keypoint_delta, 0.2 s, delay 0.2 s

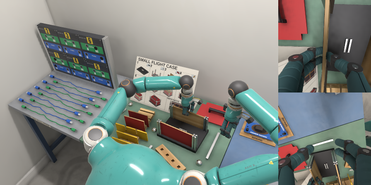R 301 876 712, 0 100 0, -73 0 -69, 45, tips 0 -32 145, 12 30 147, -12 30 147. L 156 1010 969, 6 100 7, -57 10 -82, 0, tips 0 9 145, 12 -8 146, -12 -8 146. Base. Camera 1124, -8 65 76, 99 12 0

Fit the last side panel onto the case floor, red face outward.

R500500500t500500500i500500500m500500500 L500503500498500496503499503t500503500i500497500m500497500
